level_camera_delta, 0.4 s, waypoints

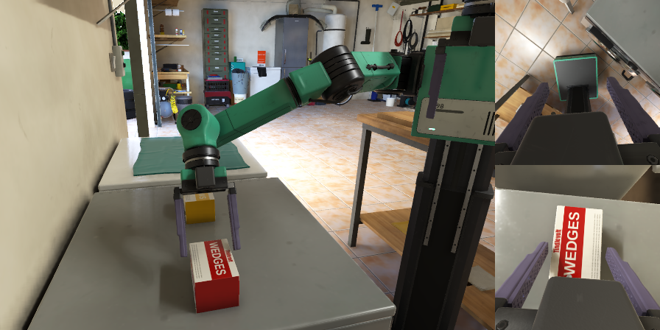R -62 318 478, 14 82 -56, -97 0 -24, 80. L 339 85 494, 0 100 0, -86 0 52, 80. Camera 1240, 0 33 94, 100 -1 0

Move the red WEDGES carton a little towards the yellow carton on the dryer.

R505529481500500500500 L500500500500500500500
